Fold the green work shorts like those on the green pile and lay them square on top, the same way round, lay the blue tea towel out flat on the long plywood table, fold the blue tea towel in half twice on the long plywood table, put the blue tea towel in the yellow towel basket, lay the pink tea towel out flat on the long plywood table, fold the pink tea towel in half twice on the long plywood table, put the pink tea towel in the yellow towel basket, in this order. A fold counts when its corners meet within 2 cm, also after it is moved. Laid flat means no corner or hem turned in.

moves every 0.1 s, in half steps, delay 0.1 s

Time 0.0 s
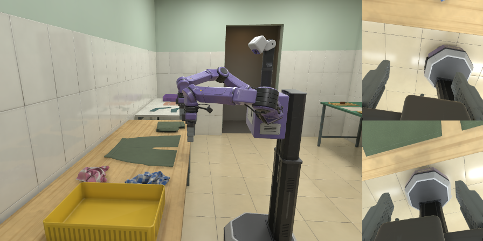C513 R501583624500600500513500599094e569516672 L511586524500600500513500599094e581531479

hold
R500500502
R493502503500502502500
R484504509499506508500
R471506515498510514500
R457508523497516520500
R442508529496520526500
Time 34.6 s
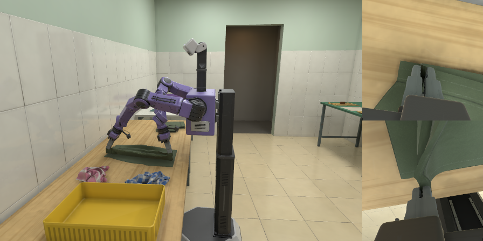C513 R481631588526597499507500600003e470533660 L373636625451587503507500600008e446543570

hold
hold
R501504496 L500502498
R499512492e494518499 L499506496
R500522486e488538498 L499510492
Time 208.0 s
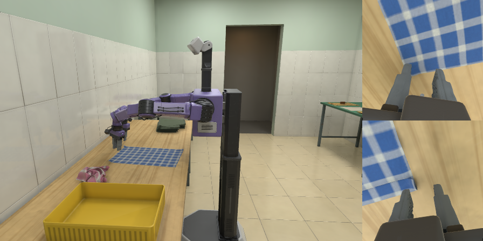C513 R387635665490599503404489525033e469564696 L396630605491600504574509433033e455552544

R502502498498512500500 L557488520496554497500
R502502498498512500500 L557490520496554497500
R502502498498512498500e502508498 L557490520496554497500
R502502498500512498500 L557492520496554497500
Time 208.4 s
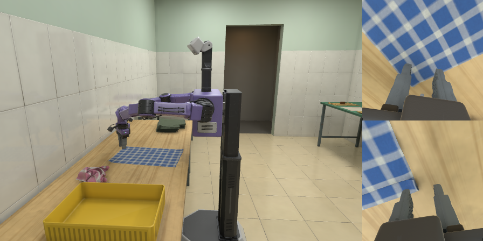C513 R387635664490599502405490530033e469564696 L404628608493600504555507417033e455551541

R502502498500512498500 L555492520496554497500
R502502498500512498500 L555492520496554497500
R505502497498510498500 L555492520496554497500
R504502499498510498500 L557494520496554499500e501500492
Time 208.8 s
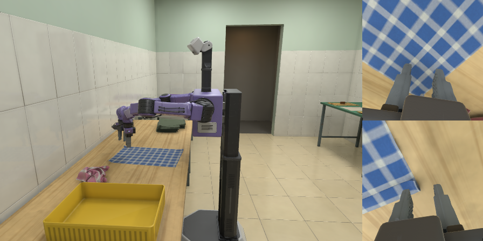C513 R388636664491600503407491536033e468565695 L412627611495600504529505404033e456550539

R502502498498512498500 L557494520496554499500e502504490
R502502498498512498500 L557496520496554497500
R502502498500512500500 L557496520496554497500
R502502498500512500500 L557498520496554497500
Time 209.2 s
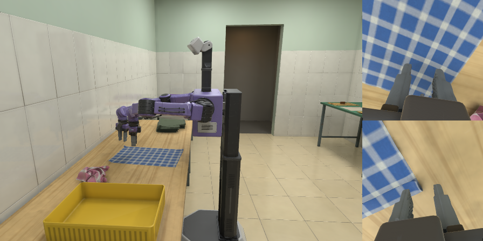C513 R388636664493600502409492542033e468565695 L421626614497600503500503400033e456550538

R502502498500512500500 L557498520496554497500
R502502498498512498500 L558498518496554497500
R502502498498512498500 L558498518496554497500e500506502
R502502498498512498500 L558498518496554497500e500508502
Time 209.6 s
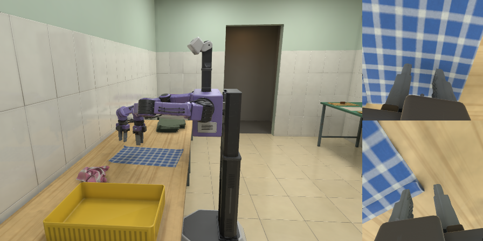C513 R389636664493600503412493548033e468565695 L430626617499600502471501404033e456550539

R502502498498512498500 L557500520498552500500e499508508
R502500498498510498500 L557500520498540500500e498504510
R502500498498510500500 L557500520498528500500e498500510
R503502496500510500500 L557500520500518500500e498500512
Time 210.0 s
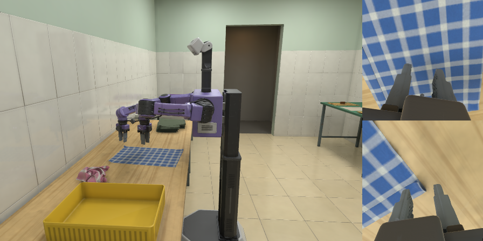C513 R389637663495600502416494553033e468565694 L440626621499600500446500416033e455551540

R505504497500512498500 L555502520500512500500
R502504498500512498500 L557504520500510498500
R502502498498512498500 L557504520500510498500
R502502498498512498500 L557506520500510500500
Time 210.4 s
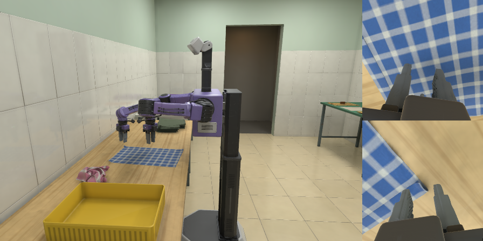C513 R389637663496600502419495559033e468565693 L449626624500600500441500420033e455550542

R502502498498512498500 L557506520500510500500
R502502498498512500500 L557508520500510500500e498504522
R502502498500512500500 L557508520500510500500e498504522
R502502498500512500500 L557510520500512500500e498508524
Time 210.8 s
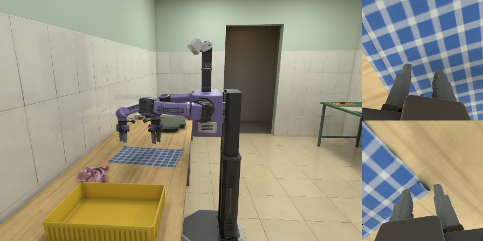C513 R390638663496600502423496564033e468565693 L458628627499600500436500423033e455550546

R502502498500512498500 L557510520500512500500
R503500496498512498500 L557510520500512500500
R505502497498512498500 L557512520500510500500
R504502499498510498500 L557512520500510500500
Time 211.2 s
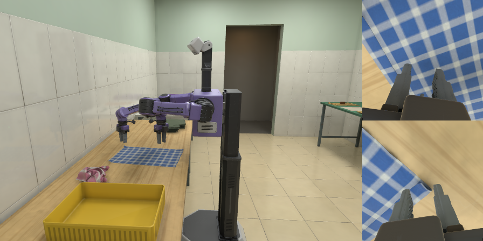C513 R390638662497600502427497568033e467565693 L465629630499600500432500427033e455551549

R502502498498510498500 L557514520500510500500
R502502498498512498500 L557514520500510500500e501512533
R502502498500512498500 L557514520500510498500
R502502498500512500500 L557516520500510498500
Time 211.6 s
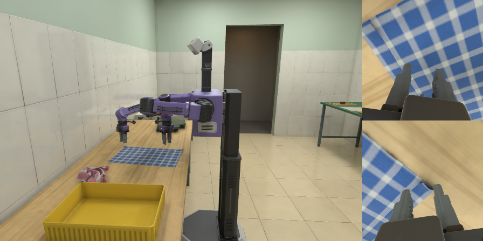C513 R390638662499600501431498572033e467565692 L474631633499600500428499430033e455551554

R502502498500510500500 L557516520500510500500
R502500498498510500500 L557518520500510500500
R502500498498508498500 L557518520500510500500
R502500498498508498500 L554516519500510500500
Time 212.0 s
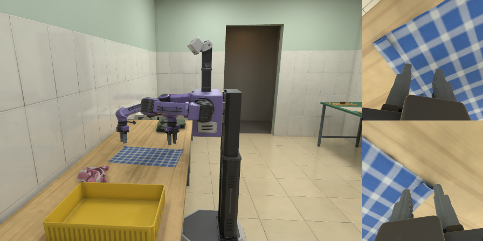C513 R391638662499600500436499577033e467565692 L484634636500600500424500435033e456553562

R502502498500508498500 L550516517500510500500e506516536
R502502498500508500500 L544516516500508500500
R502502498500508500500 L542514515500508500500
L536512512500506500500
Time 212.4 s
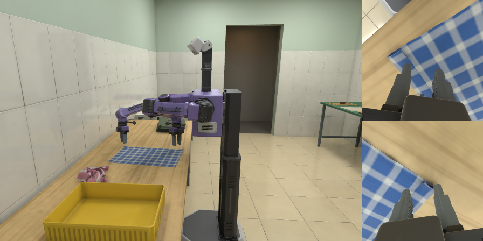C513 R391639662500600500439500579033e467565692 L491636638499600500421500438033e456554566

R500500500500504500500 L534512512500506500500
R500500500500504500500 L529512509500506500500
R500500498500504500500 L525510508
L519508507
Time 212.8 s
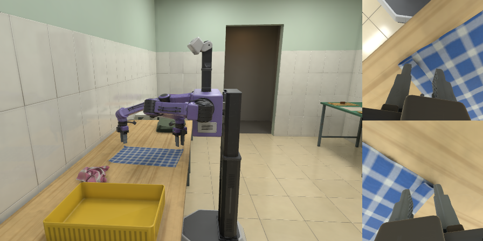C513 R391639662500600500441500581033e467565692 L496638640499600500419499441033e458556571

R500500498498502498500 L517506507500502498500
L511504504
R500500500500502500500 L508502501502502500500
R500500500500502500500
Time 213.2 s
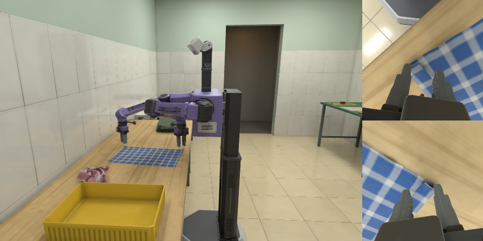C513 R391639662500600500442500581033e467565691 L498639641500600500419500442033e458556573

L504500501
hold
hold
hold
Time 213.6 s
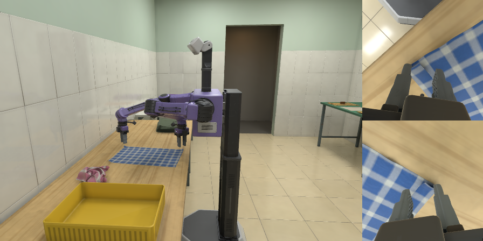C513 R391639662500600500442500582033e467565691 L499639641499600501418500442033e458556573

R502500500500506500500 L500500500498494500500
R502500500500514500500 L500502500498486500500
R500502500500528500500e500504500 L498502500498472500500e499498504
R500502500500540500500 L500504500498460500500
R500504500500548500500 L500504500498452500500
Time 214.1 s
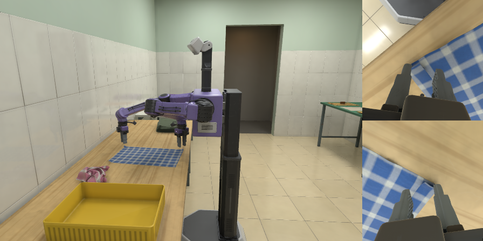C513 R391639662500600500447500585033e467565692 L499639641499600500422499437033e459556574

R500502498500552500497 L500504500498448500500
R500502498500554500500 L500504500498446500500e503492507
R500502500500554500500 L500504500498446500500
R500504500500554500500 L500506500498446500500
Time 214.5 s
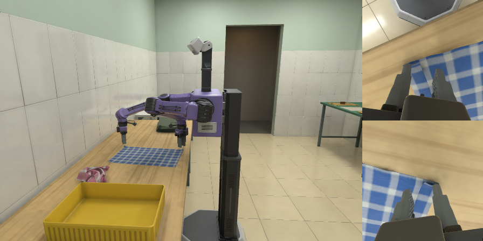C513 R391640661500600500472500596030e467565691 L499640641500600499441499419033e459554575

R500504500500552500500e500504500 L498506500498446502500
R500504500500554500500 L500504500498446502500
R500502500500554500500 L500504500498448502500
R500502500500554500500 L500504500498448500500
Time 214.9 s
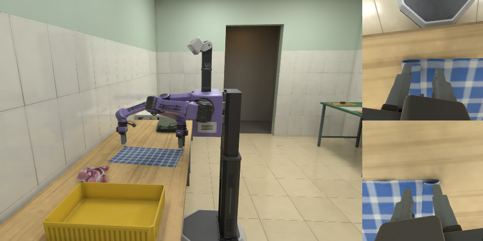C513 R391640662500600500504500600030e467565691 L499641641500600497471497404033e460551577

R500502500500552500500 L500504500498446500497e503492507
R500504500500554500500 L500504500498446500500
R500504500500554500497 L500504500498446500500
R500504500500554500500 L500506500498446500500
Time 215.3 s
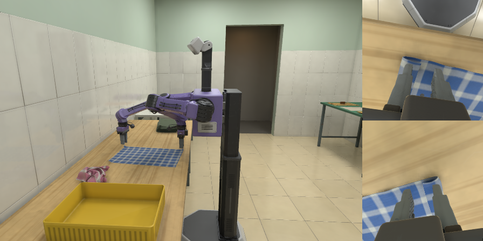C513 R391641661500600500529500596030e467564691 L498642641501600496495497400030e460550578

R500502500500554500500 L500504500498446500500
R500502500500554500500e498500498 L500504500498446500500e505486505
R498502500500552500500 L500504500498448502500
R500502498500552500500 L500504502498448502500
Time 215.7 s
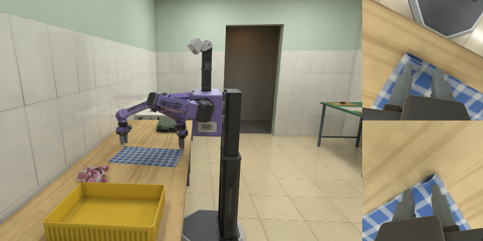C513 R391641662500600500558500581027e467563690 L498642641502600496528495404030e462548579

R500502500500552500500 L502504502498448500500e505490507
R500502500502544500500 L502504500498456500500
R500502500502534500500 L500504500500466500500
R500508498500520500500 L500506500500480500500
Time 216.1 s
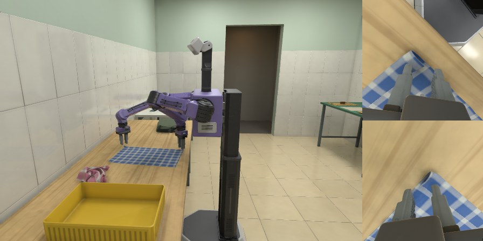C513 R391642662500600500576500565027e466563690 L499643642503600495550495413030e462546580

R500514498 L500510500
R500522500 L500518500
R500528500 L500522500
R500530500 L500522500
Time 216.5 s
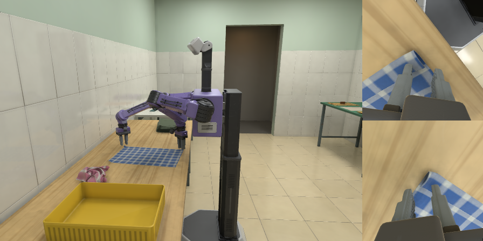C513 R391643661500600500581500558027e466563689 L499644642503600496557494418030e463546581

R500526500 L500518500
L500512500
hold
hold
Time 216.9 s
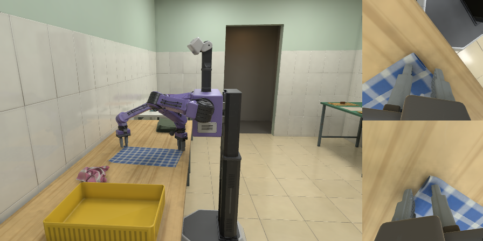C513 R391647661500600500581500558027e466565687 L498648642503600496557494418030e463548582

hold
hold
R502500500502500498500 L500500500502500502500
R504498501 L500498502505498505500e498502498
R506496503503502496500e498504498 L497498506511498508500
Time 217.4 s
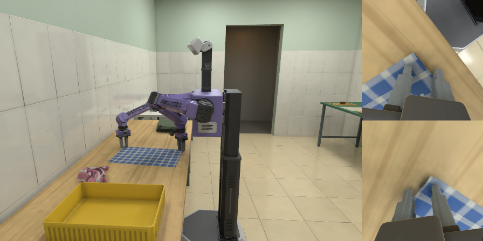C513 R391648662500600500581500558027e466566687 L498648642503600496557495418030e463548582

R507496505503502496500e500504500 L495496507514498511500e494504485
R509498508503502496500 L494496509514500511500e494508489
R509498508 L494498509e493514491
R511498508502500498500 L492498511e495514493
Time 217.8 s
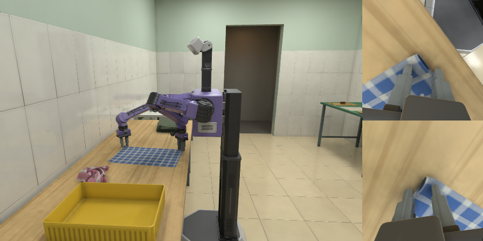C513 R392647662502600502582497557027e466566687 L498647643498600503558503418030e462548580

R511498508 L492500511
R511500508 L492500509
L495500507
R506500503 L497500506
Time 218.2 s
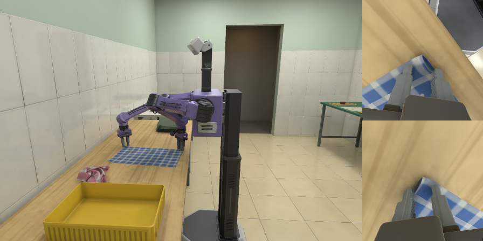C513 R394647664503600503582496557027e467565689 L497647645497600504558505418030e461550580

hold
R502500500
hold
hold
R500500500500500500494 L500500498500500500494
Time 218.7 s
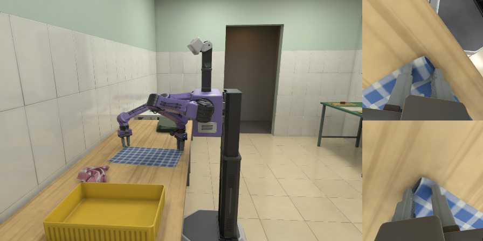C513 R394647664503600502582496557027e467565690 L496647645497600504558505418030e462550580

R498500500500500500490 L500500498500500500489
R496500497 L501500496
R496500497500500500496 L501500496500500500494
R497498495
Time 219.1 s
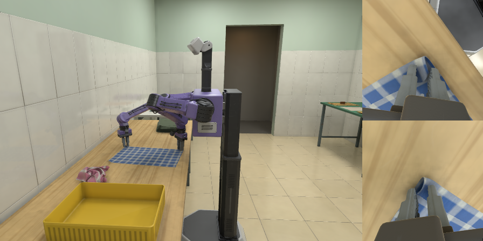C513 R394647664503600502582496557013e467565690 L496647645497600504558505418013e461550580

R496498497500500500495 L503500496500500500496
R496498497
R496500497500500500497 L503500496500500500497
R496500497
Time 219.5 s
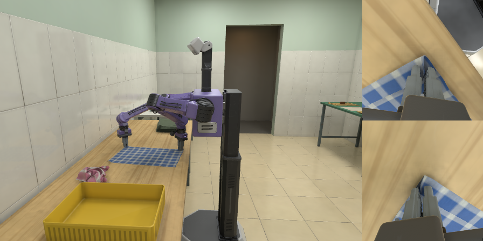C513 R393647663503600502582496557002e467565689 L497647644497600504558505418003e461550580

R496500497 L503498496500500500495
hold
R496498499 L505498497
hold
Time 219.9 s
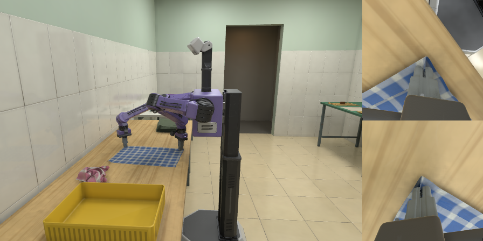C513 R393647663503600502582496557002e466565688 L497647644497600504558505418002e461550580

L502500498
R498500500
hold
R498494500 L504494501
R495486503 L506488501
R493480505 L510482504
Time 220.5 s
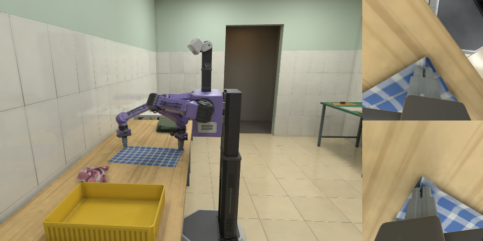C513 R393647663503600502582496557002e466566687 L497647644496600504558505418002e461550580

R493480505 L510480504
R495484503
L508490501500500498500
L506496499
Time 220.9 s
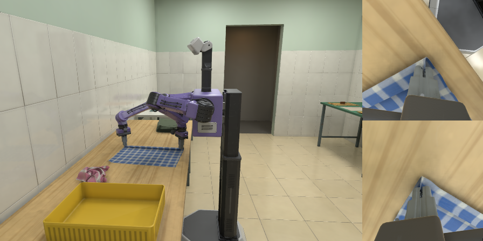C513 R392644663504600502582496557002e466564688 L497644644496600504558506419002e462548580

hold
R496498501
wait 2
R498496502500496502500 L504498499500502498500
R498494502500494502500 L504496499498506498500
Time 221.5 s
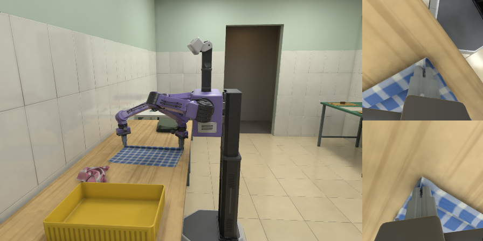C513 R392644663504600502582496557002e466564688 L498644644496600504558506419002e462547580

R498490502499488504500 L504492501498512498500
R499486504499482504500 L506490501498518498500e497508495
R499482506497474504500 L506484503496526497500
R501480506497468504500 L505482505496532497500
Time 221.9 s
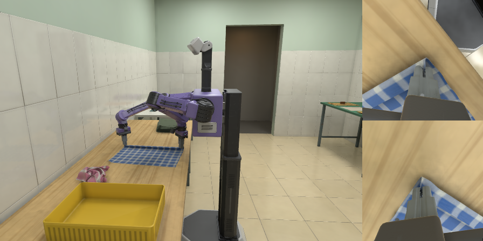C513 R392643664503600502579496561002e466563689 L498643644497600504554505416002e462547579

R501480508497464504500 L505480507497536495500
R501480508497462504500e509494528 L505482507497538495500
R500482510497462504500 L505482507495538495500
R500484510497462504500 L505484509494540497500
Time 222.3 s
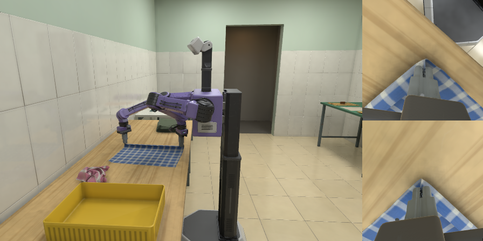C513 R393640665501600501565499576002e468561694 L498640645499600502536503407002e461548579

R500486512499460504500 L505488509496540497500e498516500
R500488514499458504500 L504490511496542497500
R501492516499456504500 L506492513498544498500
R501492516500456502500 L506494515498546498500
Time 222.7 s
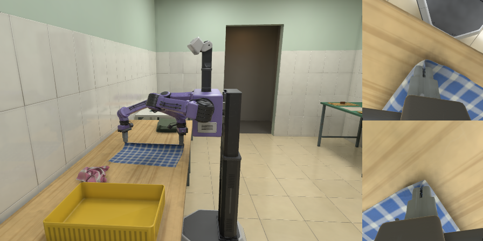C513 R393638666500600500550500587002e468561696 L498638647500600500519501402002e461550579

R501494518500454502500 L507496517500546498500
R501494520500454502500 L507496517500548498500
R501496520502454502500 L507496519500548498500e501522506
R500496522502454502500 L507498519500548498500e501524506
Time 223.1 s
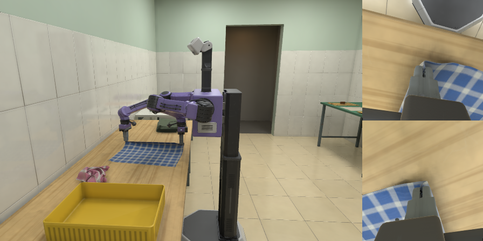C513 R394637669500600499528501596002e469561699 L498638649500600500495500400002e461552580

R500498522502454502500 L507498519500546498500e503522509
R501498520500454502500 L507500519500544498500e504522511
R501500520500456502500 L507502517500544498500e504522511
R501502518500460502500 L507504517500542498500e504522511
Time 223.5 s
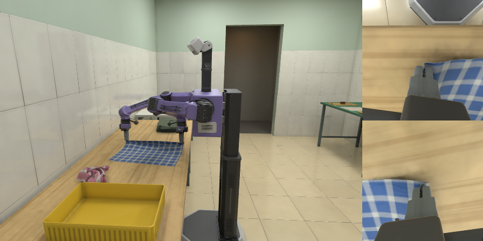C513 R394637672500600500504500600002e470561701 L499637652500600500471500404002e462555582

R501506518502460502500 L507506517500540498500e504522513
R501510518502462502500e504508511 L507510517500540500500e506524511
R499514518502462502500e505518509 L507514515500540500500
R499516518500462502500 L507516515500538500500
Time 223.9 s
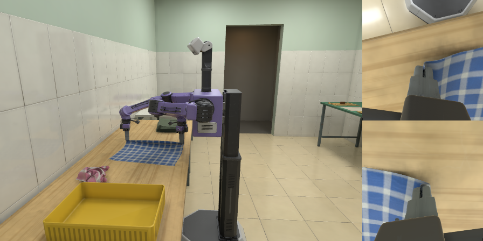C513 R395638675500600499483500598002e471562703 L499638655500600500451500413002e463558583

R499520518500462500500 L507520515500538498500
R501522518502462500500 L507522515500538498500
R500520514502466502500 L506522513500534498500
R500518512502470502500 L506518511500530498500
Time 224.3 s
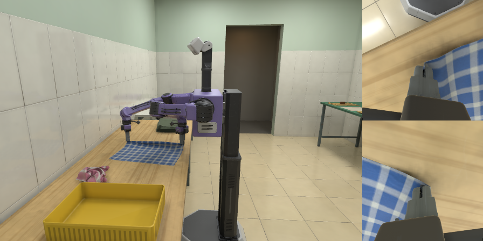C513 R395641677500600499463501593002e472565704 L500641657500600500435500424002e464562585

R500514510500478502500 L505514509500522500500
R499510506500484502500 L505510505500516500500
hold
R498502502 L504504501
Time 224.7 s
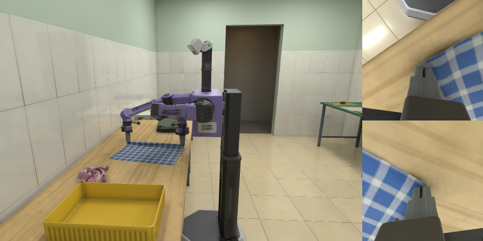C513 R395644679500600499450500587002e472566704 L500644659500600500425500434002e465564587

hold
hold
L502500500
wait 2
R500498500500502500500 L500498500
R502494500500504500500 L498496500500498498500
